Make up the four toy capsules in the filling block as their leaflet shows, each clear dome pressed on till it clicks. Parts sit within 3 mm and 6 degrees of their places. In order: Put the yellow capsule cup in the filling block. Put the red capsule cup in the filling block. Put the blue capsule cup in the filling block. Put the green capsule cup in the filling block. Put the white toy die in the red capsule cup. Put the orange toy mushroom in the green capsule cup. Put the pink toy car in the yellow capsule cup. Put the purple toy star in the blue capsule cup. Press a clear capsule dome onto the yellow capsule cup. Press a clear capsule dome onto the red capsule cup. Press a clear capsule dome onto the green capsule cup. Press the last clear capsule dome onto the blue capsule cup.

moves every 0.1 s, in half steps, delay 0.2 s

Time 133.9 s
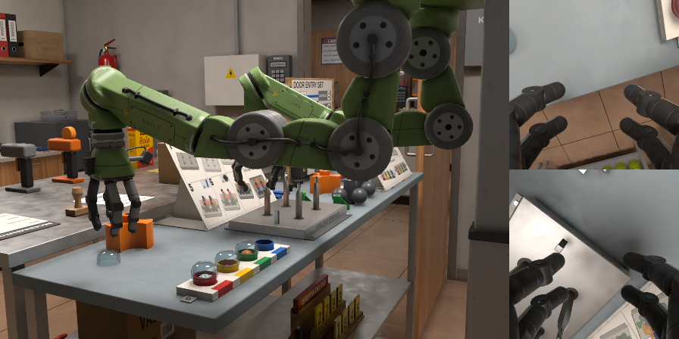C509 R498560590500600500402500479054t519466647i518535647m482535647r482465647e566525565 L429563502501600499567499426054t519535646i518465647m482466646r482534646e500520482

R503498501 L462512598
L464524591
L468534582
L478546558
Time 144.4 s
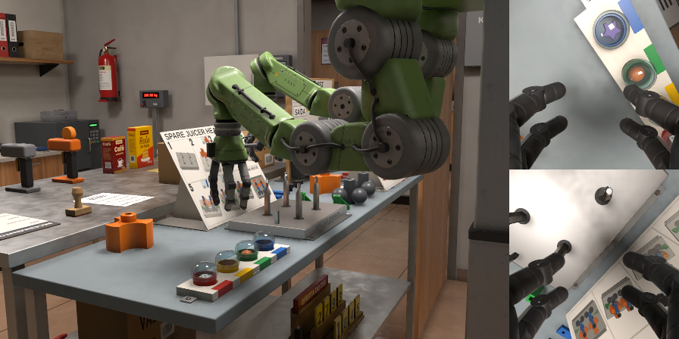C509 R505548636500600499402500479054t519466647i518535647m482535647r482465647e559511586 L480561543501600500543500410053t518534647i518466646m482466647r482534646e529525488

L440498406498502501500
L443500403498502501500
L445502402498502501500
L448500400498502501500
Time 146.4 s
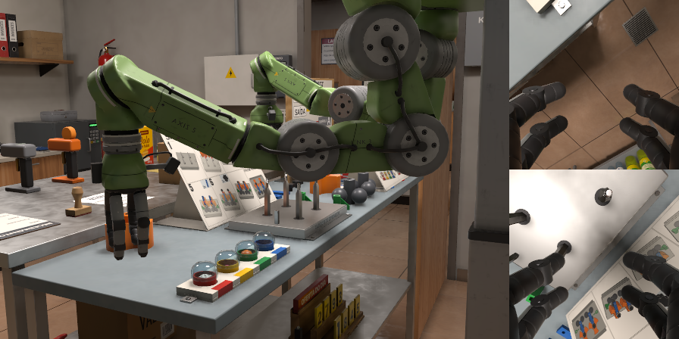C509 R505548635500600499402500479054t519466647i518535647m482535647r482465647e559510586 L447560459500600500538500407053t518534647i518466646m482466647r482534646e519524465

hold
hold
hold
hold
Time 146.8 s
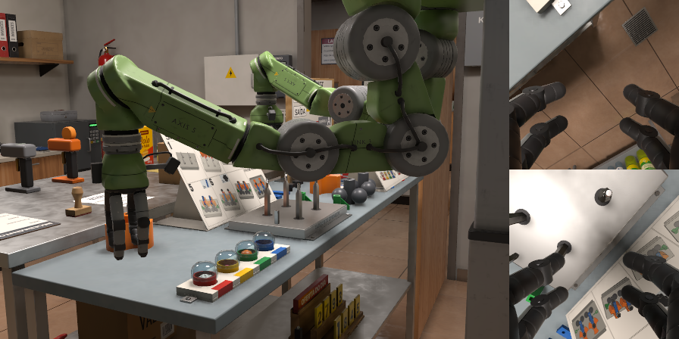C509 R505548635500600500402500479054t519466647i518535647m482535647r482465647e559510586 L447560459500600500538500407053t518534647i518466646m482466647r482534646e519524465

hold
hold
hold
hold
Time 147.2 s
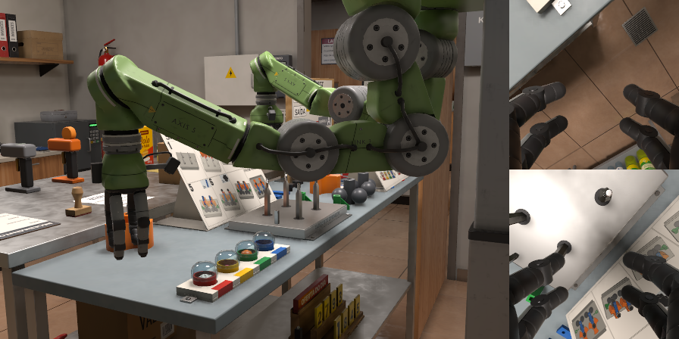C509 R505548635500600499402500479054t519466647i518535647m482535647r482465647e559510586 L447560459500600500538500407053t518534647i518466646m482466647r482534646e519524465

done
